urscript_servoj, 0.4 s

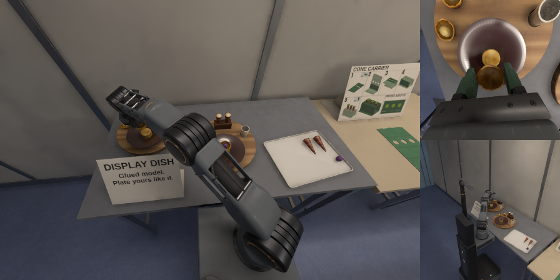R joints -46 51 54 -13 60 -138, 540 441 133, 33 6 -94, 16 -99 0, 52. Torso joints 509. Base. Head -4 52. Camera 15 161 650, 61 -5 -79, -8 -100 0
servoj([-0.7986, 0.8859, 0.9485, -0.2275, 1.0385, -2.4170])
rq_move(115)
set_torso([0.509])
set_base([0.000, 0.000, 0.0000])
set_head([-0.0775, 0.9062])

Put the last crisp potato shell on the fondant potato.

servoj([-0.7823, 0.9801, 0.8647, -0.2243, 1.0249, -2.4320])
rq_move(116)
set_base([0.000, 0.000, -0.0001])
